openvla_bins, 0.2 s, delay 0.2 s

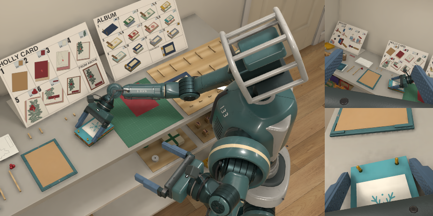R -310 100 1818, -57 82 7, -72 -53 45, 94. L -23 140 1154, -82 -38 42, 57 -62 54, 110. Base. Camera 2287, 1 -66 -75

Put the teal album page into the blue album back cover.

128 128 128 128 128 128 241 128 128 128 128 128 128 255 128 128 128
